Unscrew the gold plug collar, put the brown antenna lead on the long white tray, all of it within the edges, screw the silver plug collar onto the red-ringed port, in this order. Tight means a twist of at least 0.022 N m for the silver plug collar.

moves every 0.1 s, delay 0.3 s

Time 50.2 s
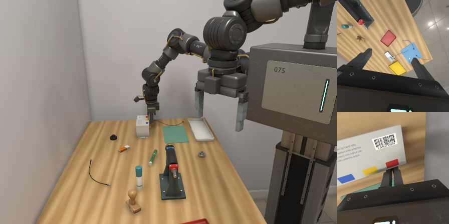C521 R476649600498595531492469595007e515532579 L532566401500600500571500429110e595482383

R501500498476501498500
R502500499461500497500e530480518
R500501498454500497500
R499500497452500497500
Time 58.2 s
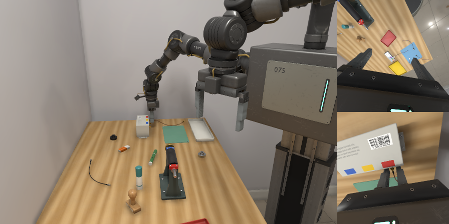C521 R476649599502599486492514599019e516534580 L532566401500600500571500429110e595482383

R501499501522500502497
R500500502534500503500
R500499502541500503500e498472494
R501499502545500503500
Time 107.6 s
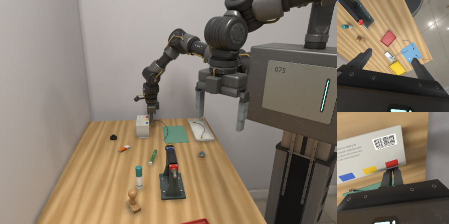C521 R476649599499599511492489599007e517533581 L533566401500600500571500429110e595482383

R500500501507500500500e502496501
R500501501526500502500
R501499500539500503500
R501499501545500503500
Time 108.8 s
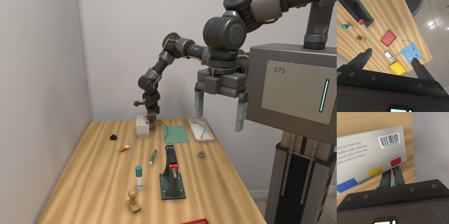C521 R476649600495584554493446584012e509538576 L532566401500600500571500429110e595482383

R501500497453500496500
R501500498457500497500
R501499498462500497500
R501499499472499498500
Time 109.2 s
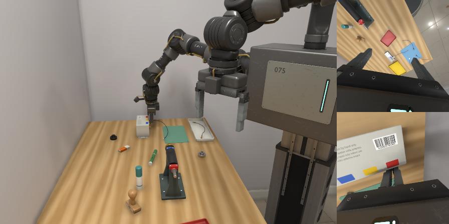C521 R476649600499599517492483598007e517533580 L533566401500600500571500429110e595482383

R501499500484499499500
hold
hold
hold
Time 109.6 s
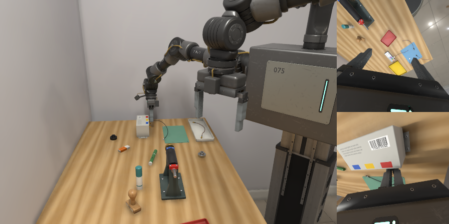C521 R476649599503594465492535593007e516544581 L532566401500600500571500429110e595482383

R500500501512501500512e503483502
R500500501523501501500
R500500501535500502500
R500499501541499503500
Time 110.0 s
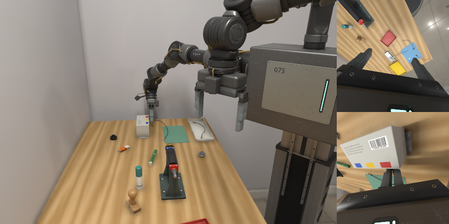C521 R476649599503592461492539592007e516545581 L532566401500600500571500429110e595482383

R499499501545500504500
R499499502547500504494
R499499502543500503500
R499499501536500503500
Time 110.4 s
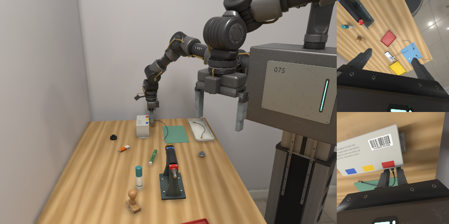C521 R476649599500600506492494599019e517533581 L532566401500600500571500429110e595482383

R499500501514500501496
R500501500491500499500
R501502499470500498497
R501501498459500497500e526486516
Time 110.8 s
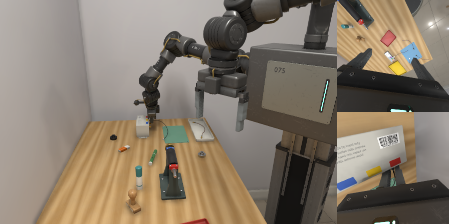C521 R476649600496586551493448585013e509536576 L532566401500600500571500429110e595482383

R501501497454500496500
R501501497453500496500
R501500498459500497500
R501500499465500498497
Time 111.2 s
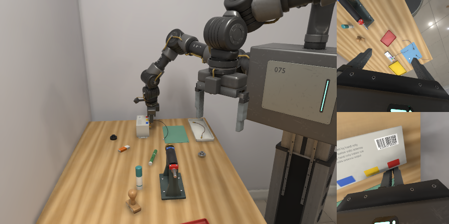C521 R476649600497596527492473596007e515532579 L533566401500600500571500429110e595482383

R501500500482500499512
R501500501504500500500e501500500
R500501501524500501500
R500501502537500502500
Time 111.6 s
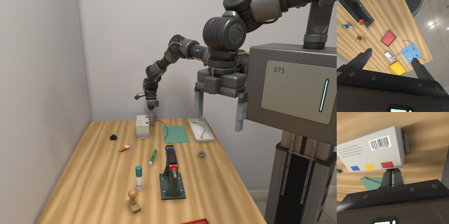C521 R476649599502596471492529595007e516541581 L532566401500600500571500429110e595482383

R500500502543500503500
R500499502547500504500
R500499502546500504494
R499499502541500503500
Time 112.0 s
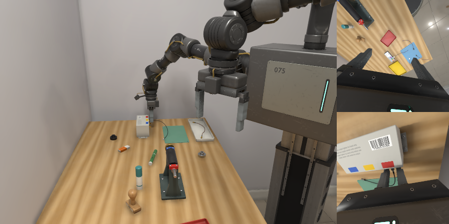C521 R476649599501599489492511599019e517536581 L533566401500600500571500429110e595482383

R499499502529500502495
R499501500505500500495
R500502500482501499497e516488510
R501502498464501497497
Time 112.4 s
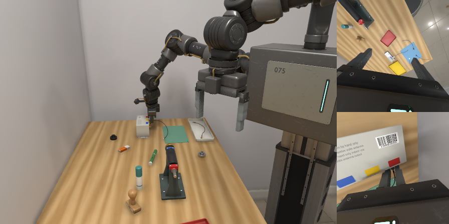C521 R476649600496589546492454588013e511535577 L533566401500600500571500429110e595482383

R501502498456500497500
R501501498454499496500
R500501498456499497500
R500501498462500497500
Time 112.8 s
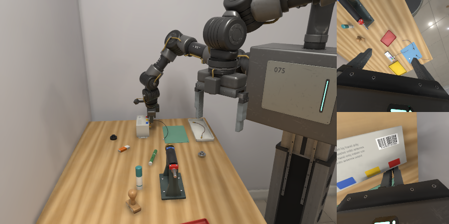C521 R476649600497594535493465593007e513533578 L533566401500600500571500429110e595482383

R500500499470500498512
R500501500490500499500e499517502
R500501501512500501500
R500501502530500502500
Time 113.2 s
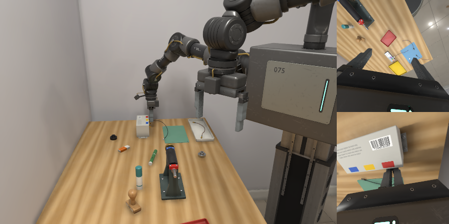C521 R476649599502597477492523597007e516538581 L532566401500600500571500429110e595482383

R500500501540500503500
R500499501545500503500e497480495
R500499502548500504494
R499498502544500504500
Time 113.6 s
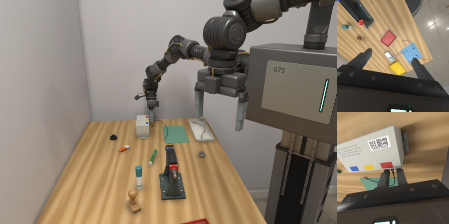C521 R476649599501599488492512599019e517534581 L532566401500600500571500429110e595482383

R498500502538500503500
R498500501519500502496
R499501499496500500500
R500501499473500498497
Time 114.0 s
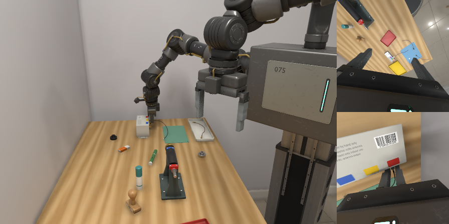C521 R476649600497592540492460591013e513534578 L533566401500600500571500429110e595482383

R501501498460500497500
R501501498454500496500e522497514
R501501497454500496500
R501501498458500497500
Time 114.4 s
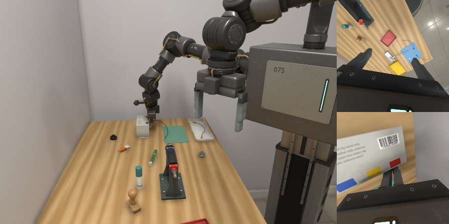C521 R476649600496590543493457590007e512534577 L532566401500600500571500429110e595482383

R501500498465500498500
R500500499478500498512
R500500500500500499500
R500501501520500501500e503479500
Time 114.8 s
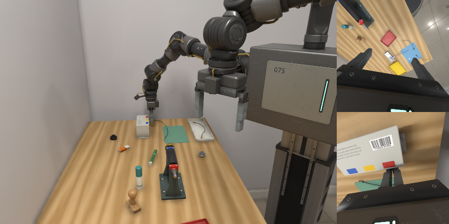C521 R476649599501597478492522597007e517540582 L532566401500600500571500429110e595482383

R500501502535500503500
R500500502542500503500
R500499502546500503500
R500499502547500503494
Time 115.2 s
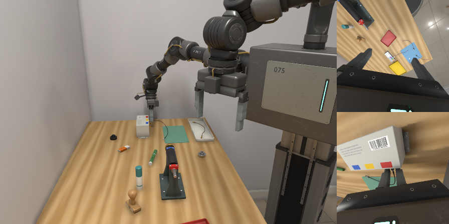C521 R476649599502597475492525596019e516540581 L532566401500600500571500429110e595482383

R499499501543500504500
R499499501533500503500
R499500501510500501496
R500501501487500499500
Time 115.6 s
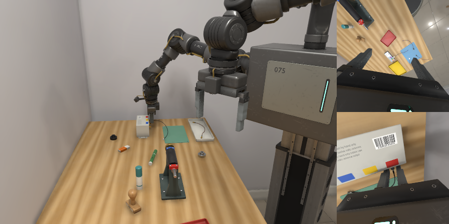C521 R476649600498595531492469595019e514533579 L533566401500600500571500429110e595482383

R501502499467500497497e528482517
R501501498457500497500
R501501497453500496500
R501500497455500497500
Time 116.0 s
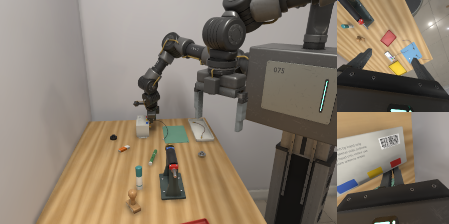C521 R476649600496587548492451587008e510535576 L532566401500600500571500429110e595482383

R501500498461500497497
R501500499468500498512
R501500500486500499500
R501500501508500500500
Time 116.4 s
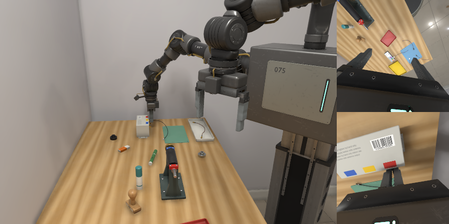C521 R476649599501600492492508599007e517535581 L532566401500600500571500429110e595482383

R500500500527500501500e505470500
R500499501538500503500
R500498501544500503500
R501499503547500503500
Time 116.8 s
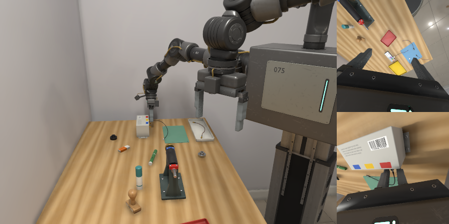C521 R476649599502595470492530595019e516542581 L532566401500600500571500429110e595482383

R499499502545500503494
R498500502540500503500
R498500501525500502495
R500501500501500500495
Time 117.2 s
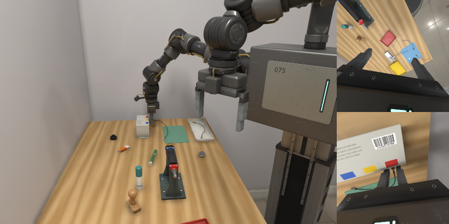C521 R476649600499597523492477597019e516532580 L533566401500600500571500429110e595482383

R501501500477500499497
R501501498461500497497e529480517
R501501498455500497500
R501501498454500496500
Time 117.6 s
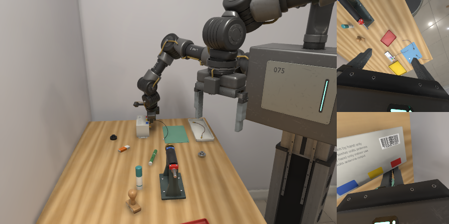C521 R475649600496584554493446584008e508537575 L532566401500600500571500429110e595482383

R501500498457500497500
R501500498464500497500
R501499499472500498500
R501499500484499498500
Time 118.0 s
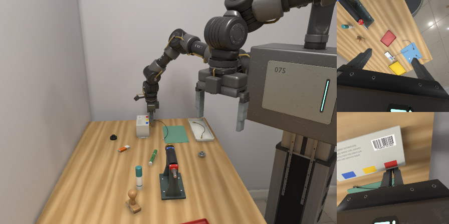C521 R476649599500600501492499600007e517533581 L533566401500600500571500429110e595482383

hold
R501500500500500500500
hold
R501500500501500500512
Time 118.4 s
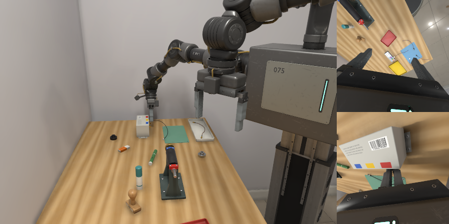C521 R476649599503592461492539592007e516545581 L532566401500600500571500429110e595482383

R500500501506500500500
R500501501516500501500e505477502
R500500501528500502500
R500499500537500503500
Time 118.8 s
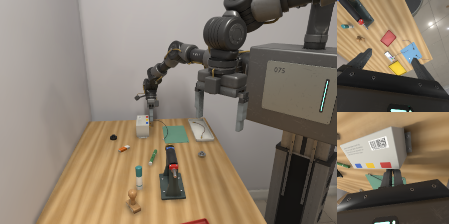C521 R476649599503592461492539592007e515546581 L532566401500600500571500429110e595482383

R500498501543500503500
R499499502546500504500
R499499502546500504494
R499500502540500503500
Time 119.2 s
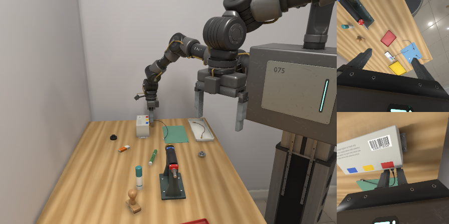C521 R476650599501600492492508599019e517535581 L532566401500600500571500429110e595482383

R498500501527500502495
R499500501503500500500
R500501499479501499497e519487512
R501502498462501497500
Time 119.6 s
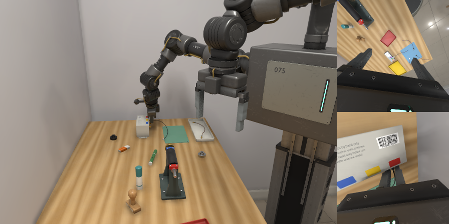C521 R476649600496588547492453588013e510535576 L532566401500600500571500429110e595482383

R501502498455500497500
R501502498453499497500
R500501498456499497500
R500501498464500497500
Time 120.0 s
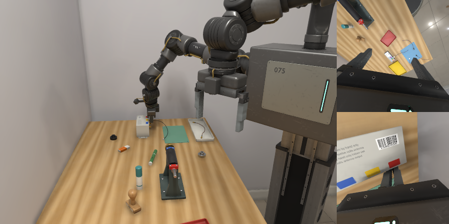C521 R476649600497594534493466594007e513533578 L533566401500600500571500429110e595482383

R500500499472500497512
R500501500492500499500
R500501501512500501500e502487500
R501501501530500502500
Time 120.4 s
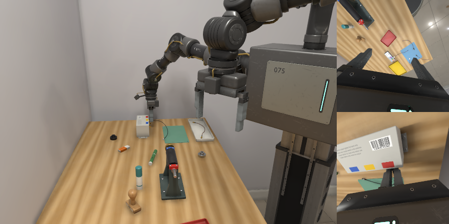C521 R476649599502597476492524597007e516539581 L532566401500600500571500429110e595482383

R500499501540500503500e505469499
R500498501545500503500
R499498502547500504494
R499499502544500504500
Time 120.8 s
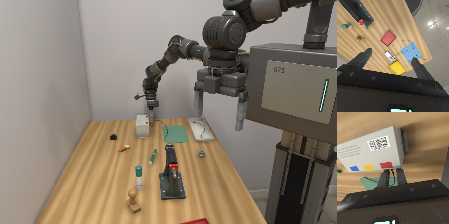C521 R476650599501599488492512599019e517534581 L532566401500600500571500429110e595482383

R498500501539499503500
R498500501520500502496
R499502499496500500500
R500502499473501498497
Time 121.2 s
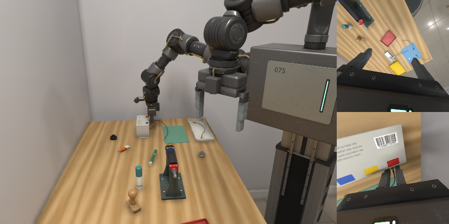C521 R476649600497592539492461592013e513533578 L533566401500600500571500429110e595482383

R501502498460500497500e528484517
R500501497454500496500
R500501497454500497500
R500500498458500497500
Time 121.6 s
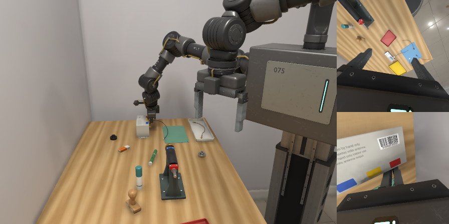C521 R476649600497590543492457590007e511534577 L532566401500600500571500429110e595482383

R500500498465500498500
R500500499477500498512
R500500500499500500500
R500501501519500501500e503479500
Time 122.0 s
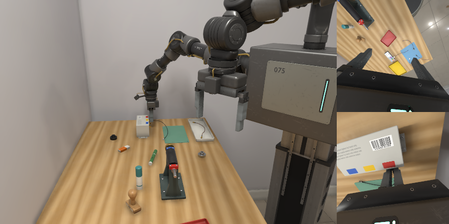C521 R476649599501599484492516598007e517536581 L532566401500600500571500429110e595482383

R501500501534500502500
R500499501541500503500
R500499502546500504500
R499499503547500504494
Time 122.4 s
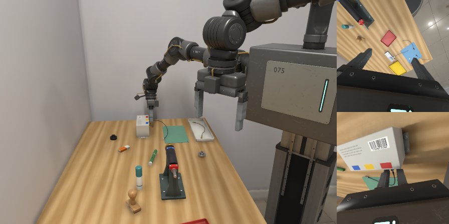C521 R476649599502597474492526596019e516540581 L532566401500600500571500429110e595482383

R499499502543500503500
R499500501534500503494
R499501500512500501496
R500501500489500499497e511493507
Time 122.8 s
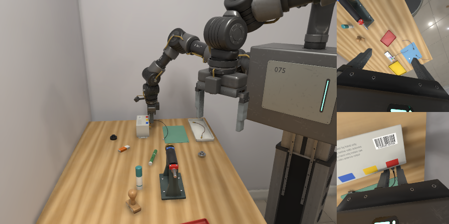C521 R476649600497595530492470595016e514532579 L533566401500600500571500429110e595482383

R500501499468501497497
R501502498458500497500
R501502498454500497500
R500501498455500497497
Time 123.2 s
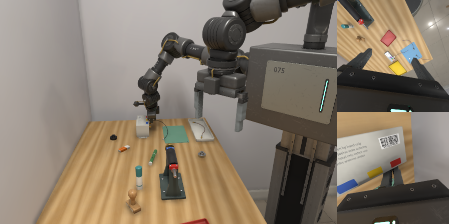C521 R476649600496587550492450586007e509536576 L532566401500600500571500429110e595482383

R500500498460500497500
R500500499467500497500
R500500499483500499512
R500501500505500500500e502497501
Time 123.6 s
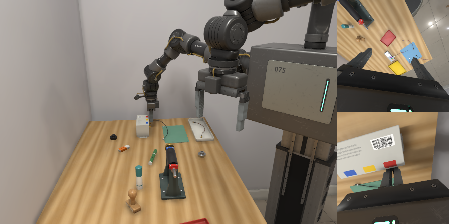C521 R476649599500600494492506599007e517534581 L532566401500600500571500429110e595482383

R500501501524500502500e505475501
R500500502537500502500
R500499503543500503500
R500499502546500504500
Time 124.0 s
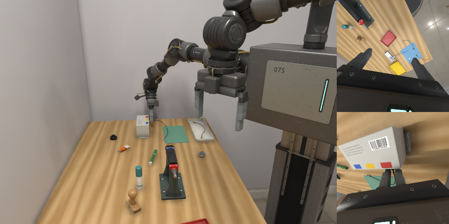C521 R476649599502595468492532594019e516542581 L532566401500600500571500429110e595482383

R500499502546500504494
R499499502541500503500
R498500501529500502500
R499501500506500501496
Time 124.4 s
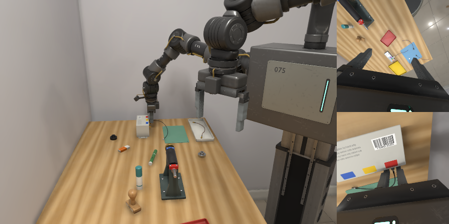C521 R476649600498596527492473596019e513533578 L533566401500600500571500429110e595482383

R501501500482501499500
R501501499464501497497e529480517
R501501498456500496500
R500501497454500497500
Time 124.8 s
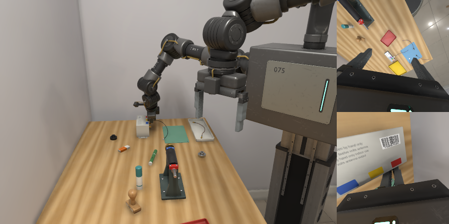C521 R475649600495586551492448585008e510535576 L532566401500600500571500429110e595482383

R500500498455500497500
R500500498462500497497
R500499499471499498512
R500500500491500500500
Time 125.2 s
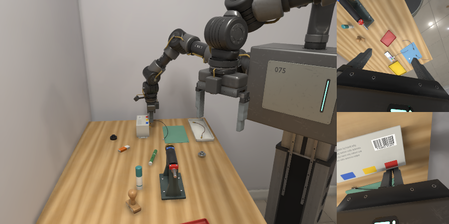C521 R476649599500600497492503600007e517535581 L533566401500600500571500429110e595482383

R500500501511500501500e503490501
R501500501528501502500
R501499501539500502500
R501499502545500503500
